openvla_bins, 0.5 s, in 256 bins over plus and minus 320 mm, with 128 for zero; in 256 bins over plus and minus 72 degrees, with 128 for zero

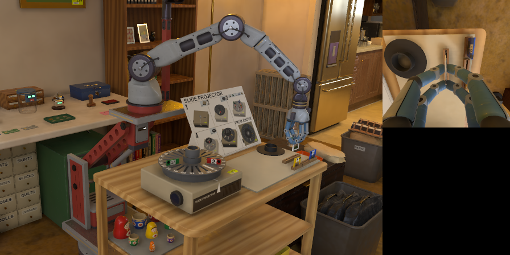R 457 56 1832, -4 95 30, 71 24 -66, 0, tips 19 -8 147, 18 6 147, -18 4 146, -18 -5 146. Base. Camera 1542, 3 -95 -31

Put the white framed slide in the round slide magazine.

91 116 89 126 111 123 1 128 128 128 128 128 128 128 128 128 128 128 128 128 128 128
